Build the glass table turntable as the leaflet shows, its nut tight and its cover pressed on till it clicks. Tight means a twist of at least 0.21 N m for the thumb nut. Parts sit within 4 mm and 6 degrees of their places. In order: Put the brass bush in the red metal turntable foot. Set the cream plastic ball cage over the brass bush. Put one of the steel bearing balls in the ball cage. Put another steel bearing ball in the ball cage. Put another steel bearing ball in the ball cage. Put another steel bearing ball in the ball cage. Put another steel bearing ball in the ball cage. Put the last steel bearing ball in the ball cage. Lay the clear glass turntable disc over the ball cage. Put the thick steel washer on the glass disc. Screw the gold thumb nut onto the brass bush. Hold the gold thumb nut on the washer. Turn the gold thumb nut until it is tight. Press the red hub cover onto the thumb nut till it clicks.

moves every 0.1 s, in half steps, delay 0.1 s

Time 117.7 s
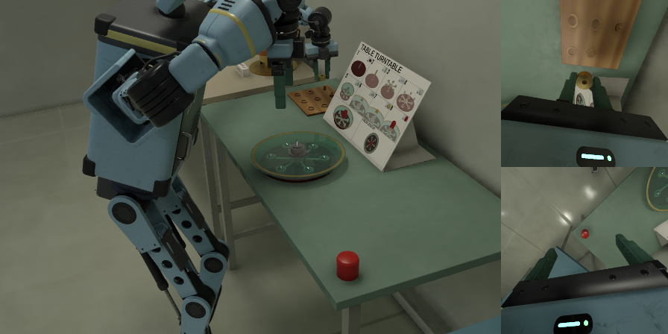C530 R510635547500600500519500598110e452612507 L547716758501600500599499517029e475644782

L460502400499512501500
L463500400500516500500
L466500400500518500500
L470500399499518501500
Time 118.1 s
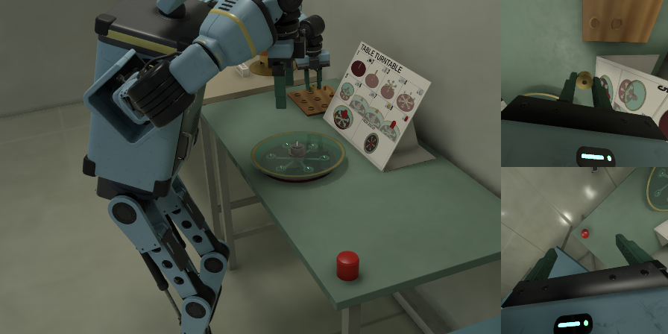C530 R510635547500600500519500598110e452612507 L539716737501600500600499506029e478644781

L471500397499518501500e549488478
L471500397499518501500
L474498398500518500500
L473500399500518500500
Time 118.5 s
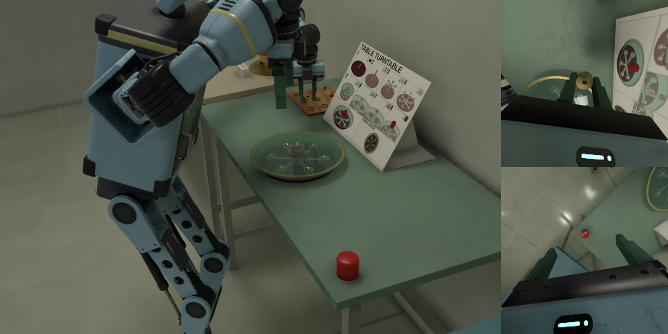C530 R510635547500600500519500598110e452612507 L533716714501600500600499492029e489642776

L474500400500518500500
L475500399499518501500e573490444
L475500399499520501500e575488434
L475498399500520500500e572492428
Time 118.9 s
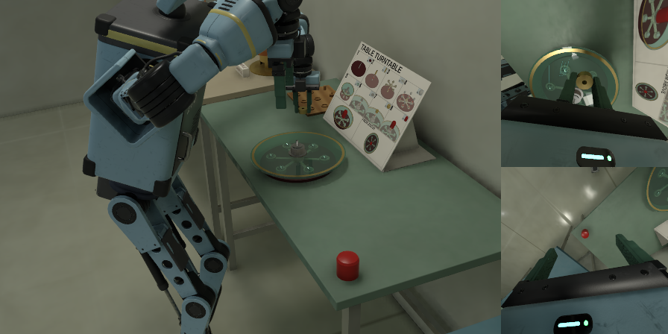C530 R510635547500600500519500598110e452612507 L527716692500600500598500478029e505640763

L475498402500518500500e568498424
L477500412500516500500e558498425
L483500433499512501500e541500442
L491498456497508500500e524498461
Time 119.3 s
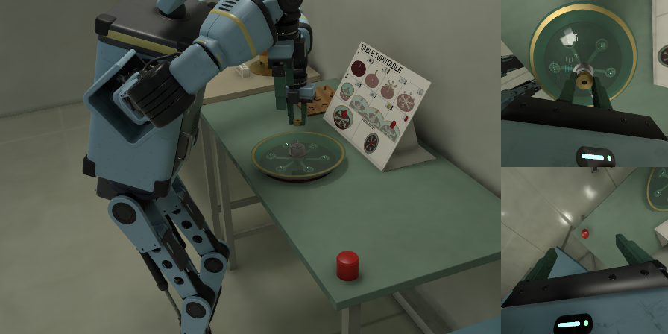C530 R510635547500600500519500598110e452612507 L523716673500600500594500467029e518640747

L495502480
L499498493
hold
L499500499
hold
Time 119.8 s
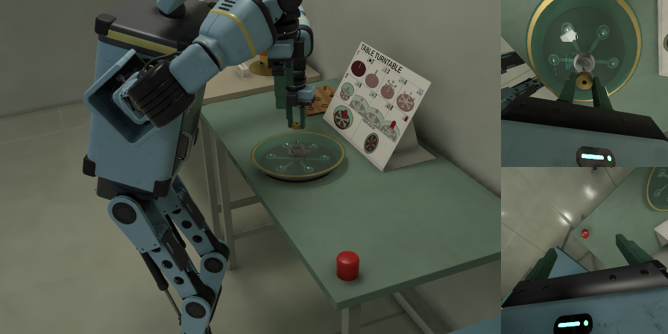C530 R510635547500600500519500598110e452612507 L522716670500600499594499465029e520640745

hold
hold
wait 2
L500516500
L500534500501500501500
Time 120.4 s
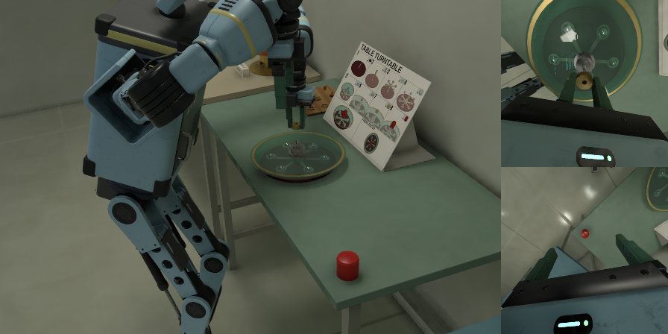C530 R510635547500600500519500598110e452612507 L522718670500600499594499465029e520641745

L500544500
L501542499
L500534500
L499524501
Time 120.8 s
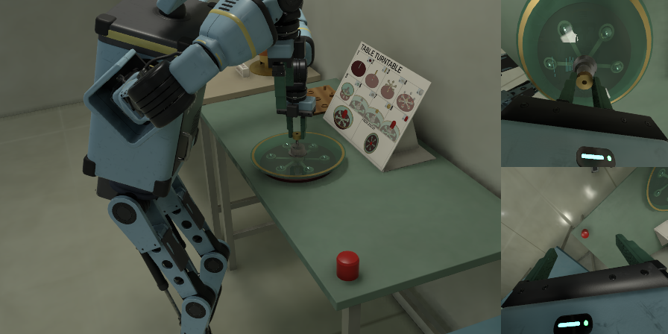C530 R510635547500600500519500598110e452612507 L522727670500600500594500465029e521646743

L500520500
L500518500
L500512500
hold
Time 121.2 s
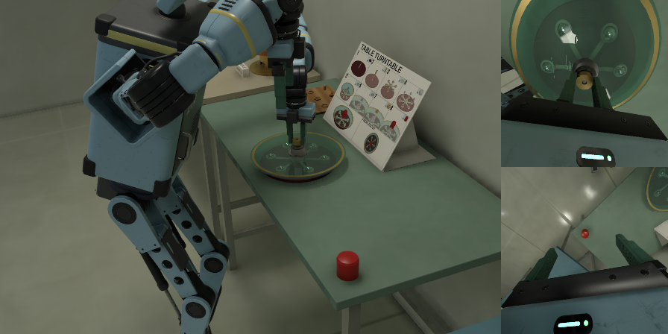C530 R510635547500600500519500598110e452612507 L522730670500600500594500465029e521648743

hold
L500502500501546499500e504488493
L500502500501592499500
L500502500500608500500e504482493
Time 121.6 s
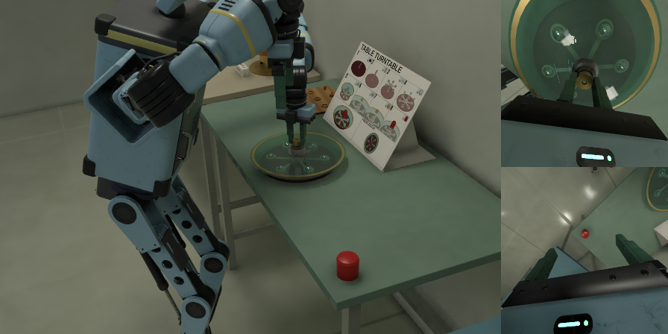C530 R510635547500600500519500598110e452612507 L522730670500600500577500436029e521646742

L500502500500608500500
L500502500499608499500
L500502500499608499500e503484494
L501502499501610499500
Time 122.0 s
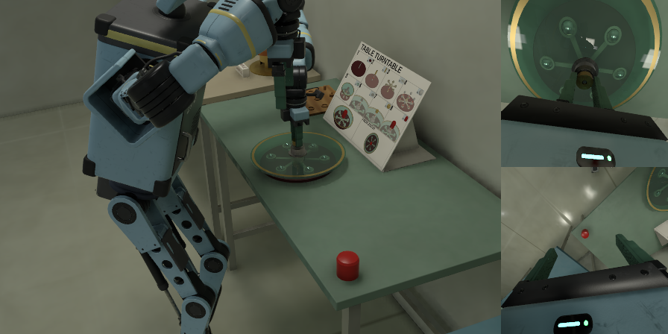C530 R510635547500600500519500598110e452612507 L522730670500600500506500400029e522643740

L501502499499608499500
L501502499499608499500e503484494
L501502499500608500500
L501502499500608500500e503484492
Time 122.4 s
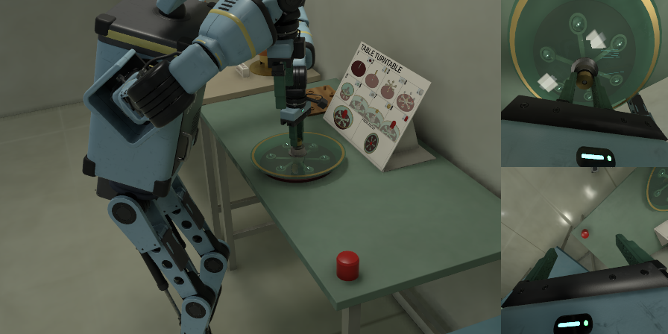C530 R510635547500600500519500598110e452613507 L522730670500600501431500428029e523640739

L501502499499608499500
L501502499499608499500e503484492
L501502499499610499500
L500502497500610500500
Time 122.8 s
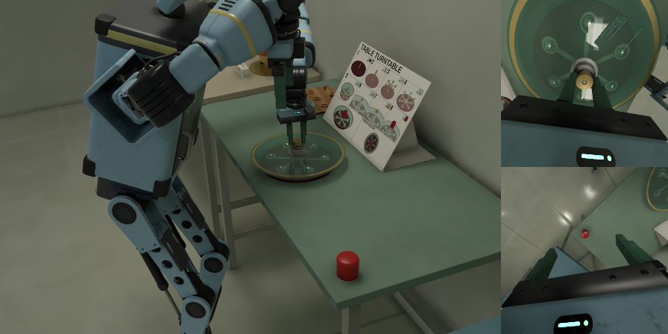C530 R510635547500600500519500598110e452613507 L522730670500600500400500501029e523636737

L500502497500608500500e503484489
L500502497499608499500
L500502497499608499500
L500502497500610500500e500508503
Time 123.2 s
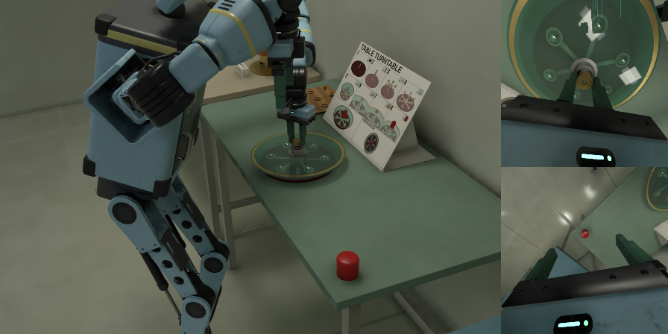C530 R510635547500600500519500598110e452612507 L522730670500600501433500574029e524633735

L500502497500610500500
L500502497497608500500
L500502497500608500500
L500502497500608500500e501506501
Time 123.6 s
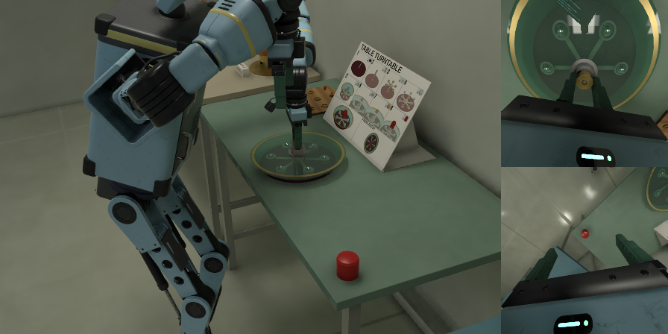C530 R510635547500600500519500598110e452612507 L522730670500600501509499600029e524633735

L499502499499608499500
L499502499499608499500
L499502499500610500500
L499502499500608500500
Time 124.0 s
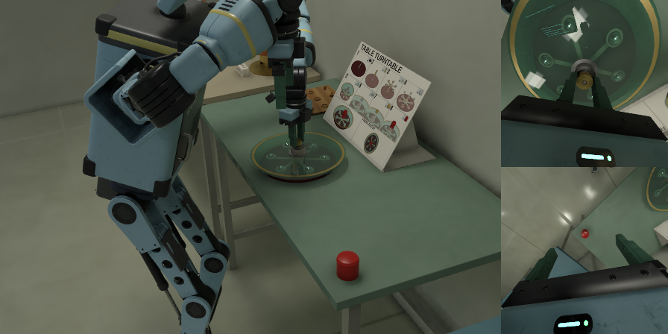C530 R510635547500600500519500598110e452613507 L522730670500600500579499561029e524633735

L499502499500600500510e502484487
L499502499500564500509
hold
hold
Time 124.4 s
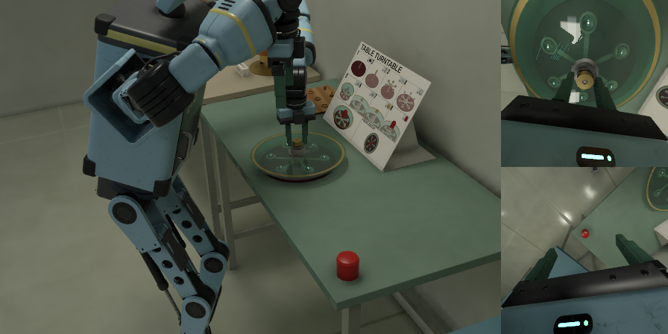C530 R510635547500600500519500598110e452612507 L522731670500600500599500517038e524631733

hold
hold
hold
L500500500500454500500e497526517
L500500500500410500500
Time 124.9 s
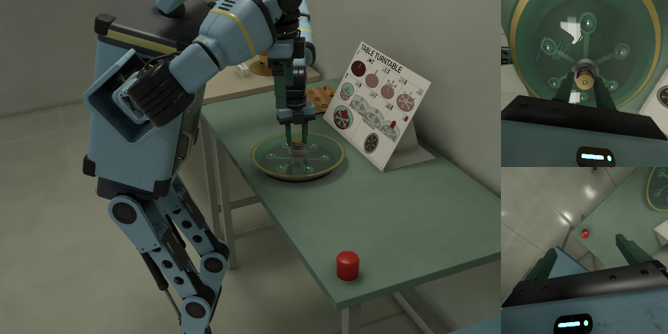C530 R510635547500600500519500598110e452612507 L522731670501600500598499522038e524633735

L501500501500394500500
L500500500500392500500
L500500500499392501500
L500500500499392501500e497516508
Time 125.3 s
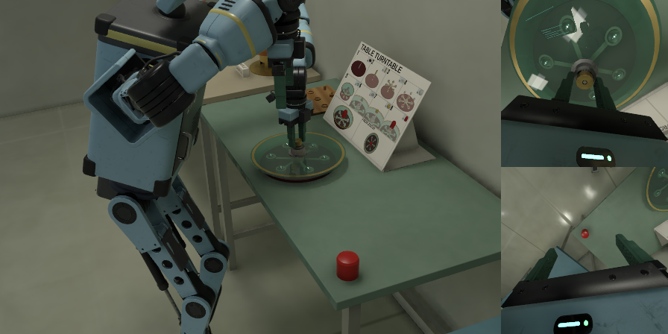C530 R510635547500600500519500598110e452612507 L522731670500600500552499585038e523639738

L501500501500390500500
L500500500500392500500
L500500500500392500500e497514506
L500500500499392501500
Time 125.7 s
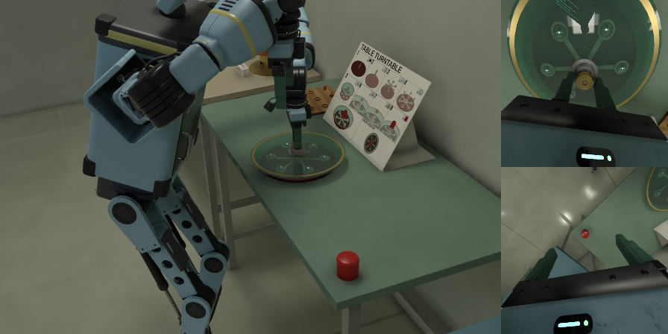C530 R510635547500600500519500598110e452612507 L522730670500600500473500596038e522642739

L501500499499392501500
L500502500500392500500e498514504
L500500500500392500500
L500500500500392500500
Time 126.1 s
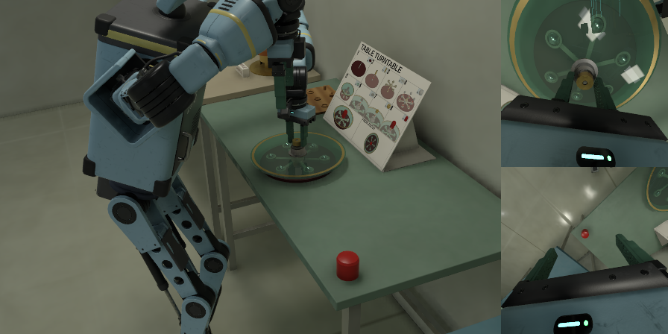C530 R510635547500600500519500598110e452613507 L522731670500600500411500545038e522645741

L500500500500392500500e497514506
L500500500500392500500
L500500500500392500500
L500500500500392500500e496512504
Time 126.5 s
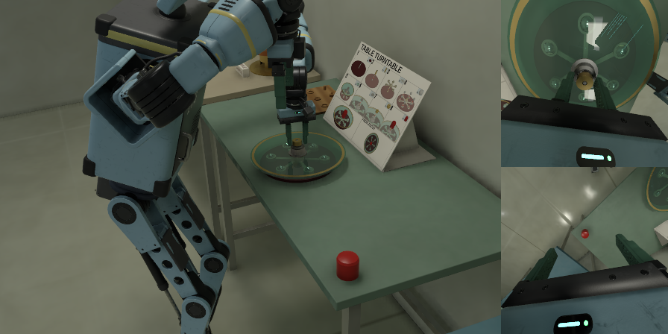C530 R510635547500600500519500598110e452613507 L522731670500600500406500466038e521649743

L500500500500392500500
L500500500500392500500
L500502500500392500500e497516506
L501500501500392500500
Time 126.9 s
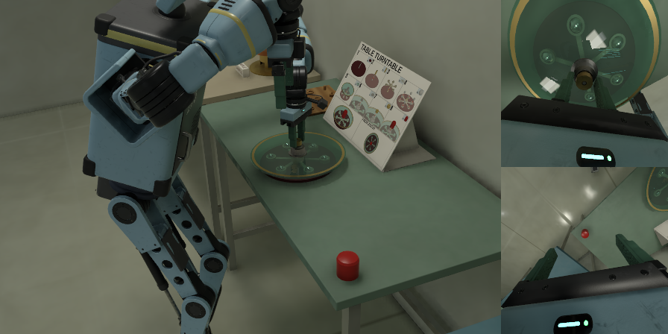C530 R510635547500600500519500598110e452612507 L522731670500600500461500408038e520652743

L500500500500392500500
L500500500500392500500e496512504
L500500500500390500500
L500500500499390499500
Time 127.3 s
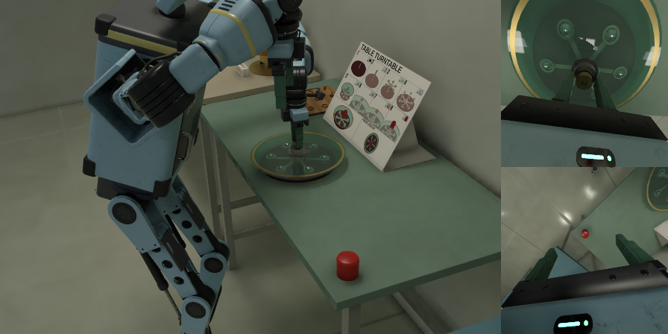C530 R510635547500600500519500598110e452612507 L522730670500600501541501409038e519655744

L500502500500392500500e496516504
L500500500499400501500
L500500500500438500500
L500500500500478500500
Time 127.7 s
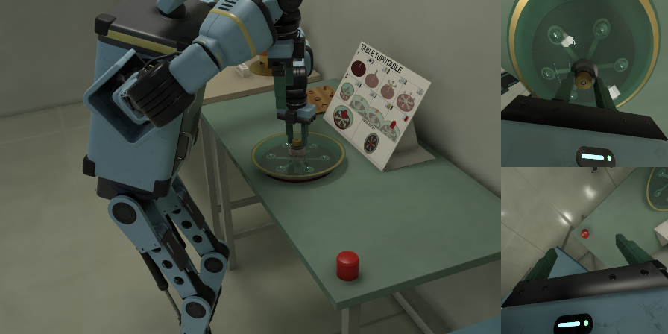C530 R510635547500600500519500598110e452612507 L522731670500600500593500462038e518659745

hold
L500500500500500500462
hold
hold
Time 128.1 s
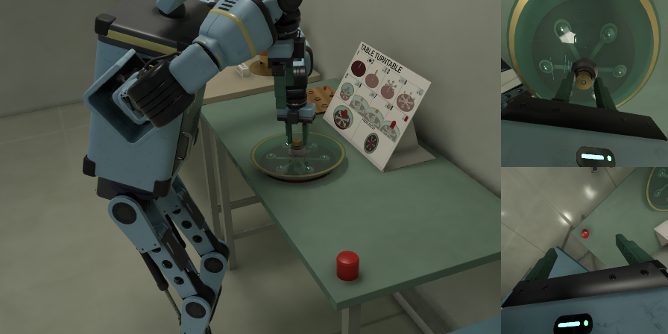C530 R510635547500600500519500598110e452612507 L521731670500600500594500466029e518659745

hold
hold
hold
L501500499500546500500e506488497
L501500499500592500500
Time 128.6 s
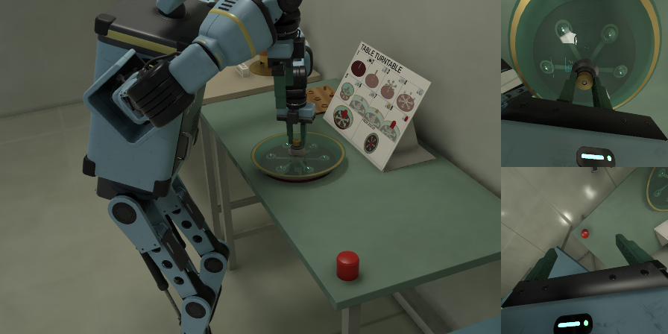C530 R510635547500600500519500598110e452612507 L522731670500600500589501454029e518658745

L501500499500608500500
L501500499500610500500e504482496
L501500499499610499500
L501500499499608499500e506480494
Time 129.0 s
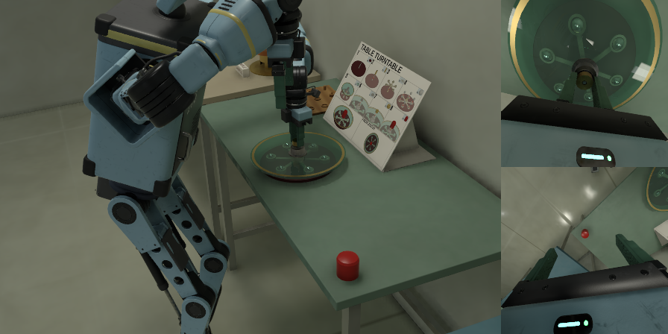C530 R510635547500600500519500598110e452612507 L522731670500600500526500403029e519655744

L501500499500608500500
L501500499499610499500
L501500499499608499500e504484496
L501500499500608500500
